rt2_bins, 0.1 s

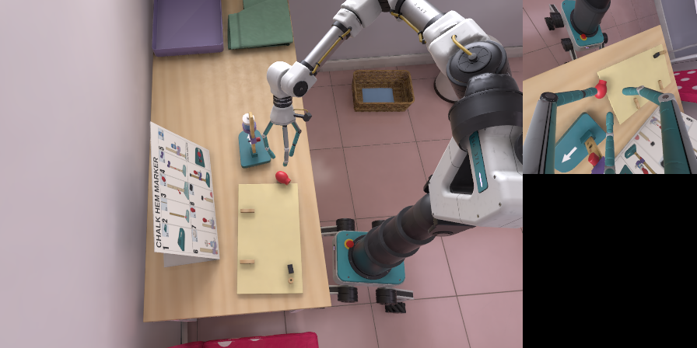R 411 -236 894, -6 51 -86, 75 58 30, 56, tips 0 -35 199, 30 17 199, -30 17 199. Camera 438 299 2063, 4 -37 -93, -100 -6 -2

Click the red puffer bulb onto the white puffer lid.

0 128 131 117 130 131 124 172 128 128 128 128 128 128 128 128 128
